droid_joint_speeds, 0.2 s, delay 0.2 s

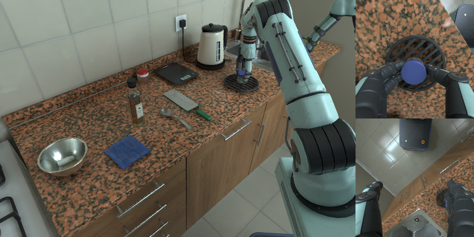R joints -36 31 1 79 -47 99 -79, 531 23 297, 0 0 -100, 0 100 0, 152, tips 0 -92 177, 15 90 178, -15 90 178. L joints 2 52 -1 62 -43 79 -9, 739 292 54, 0 -1 -100, -99 -13 0, 41, tips 0 32 176, 15 -31 178, -15 -31 178. Torso joints 528. Camera -369 538 658, 77 7 -63, 7 -100 -2

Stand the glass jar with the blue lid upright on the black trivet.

[0.00, 0.00, 0.00, 0.00, 0.00, 0.00, 0.00, 0.00, 0.000, 0.000, 0.000, 0.000, 0.000, 0.000, 0.000, 0.000, 0.000, 0.00, 0.00, 0.00, 0.00, 0.00, 0.00, 0.00, 0.73, 0.000, 0.053, 0.013, 0.000, -0.045, 0.010, 0.000, -0.045, 0.010, 0.000]
